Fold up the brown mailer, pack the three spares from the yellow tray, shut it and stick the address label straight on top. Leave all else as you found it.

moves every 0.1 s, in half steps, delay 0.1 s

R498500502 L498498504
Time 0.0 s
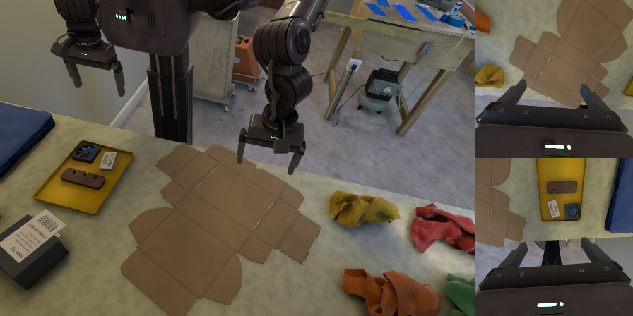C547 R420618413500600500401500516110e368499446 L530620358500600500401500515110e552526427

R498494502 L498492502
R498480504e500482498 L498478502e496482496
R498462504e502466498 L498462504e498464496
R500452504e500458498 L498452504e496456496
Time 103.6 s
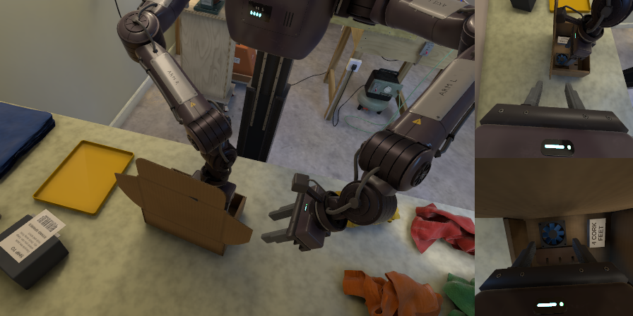C547 R498664350492598480406500535074e452576414 L531628323446582520535500594045e612537368

R416450543488456495500e382468568
R401468550487448493494e380472592
R399476551487446493500
R403476552487446493494
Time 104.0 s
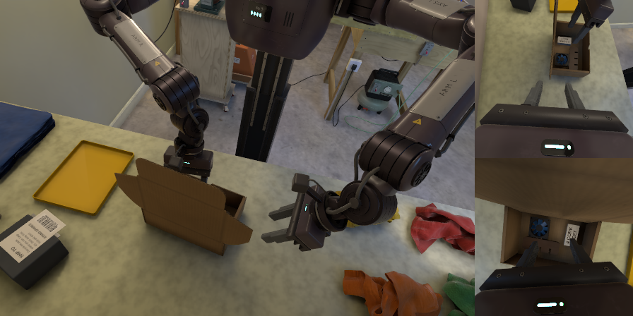C547 R482652357503596472400505506063e428568428 L531628323446582520535500594045e612537368

R405476550487446493500
R403476550486446495494
R403476548486446495500
R402476546485444493493e475468582
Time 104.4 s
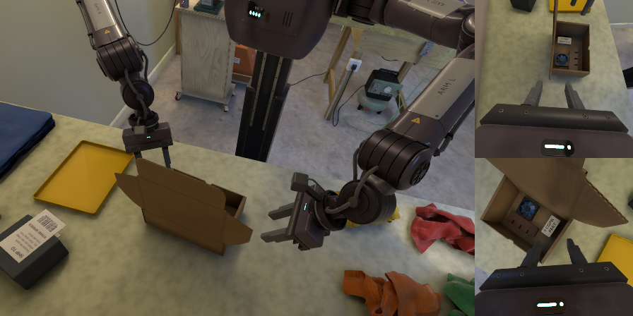C547 R461647369521592467407508465051e411562455 L531627323446582520535500594045e612537368

R409470532485442493500 L498502502
R430456496484442495500 L494508503
R456446456484440495500 L488514503500502500500
R478440426487440493500 L484518499
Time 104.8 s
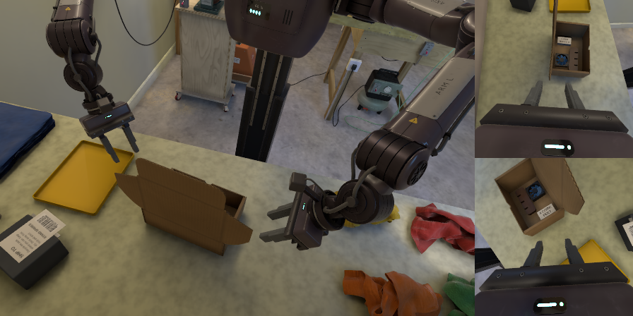C547 R441640375539587469431506428044e408555467 L530628324446582520535500594045e611537368

R497450419488450495500 L482520498
R517486439490468497500 L486516503500502500500
R525512468494484499500 L492508505
R517512493498494500500 L495502510
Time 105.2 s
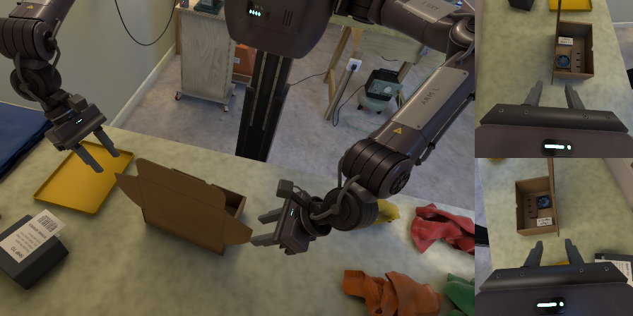C547 R439631358553582478461500408044e413553448 L525633323447582521536500593045e607540366

L499498508
hold
hold
hold
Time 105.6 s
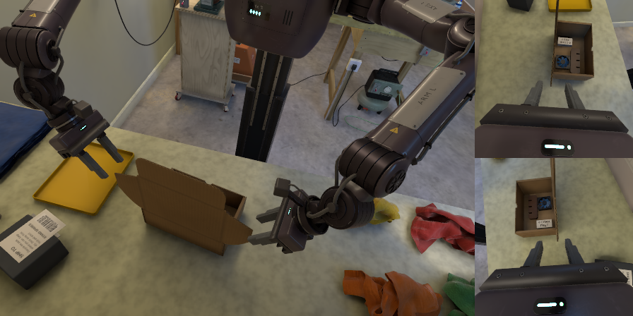C547 R441633358553582479464500407044e414554445 L525633324447582521536500593045e607540366

R502498500
R504498500 L504498502
R506500501
hold
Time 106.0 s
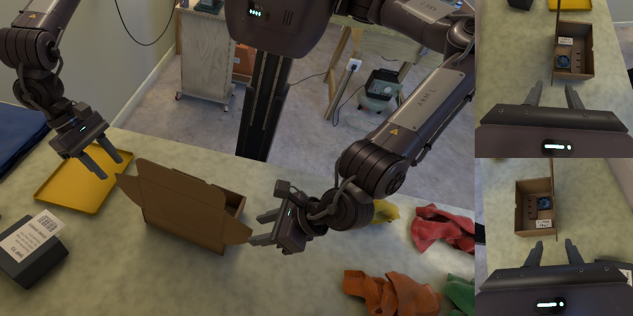C547 R441633357553582479463500407044e414554445 L525633324447582521536500593045e606540366

L502498502
hold
hold
R511512493502498498485 L492514503502500500485
R519524486504498498470 L482526504504500498470
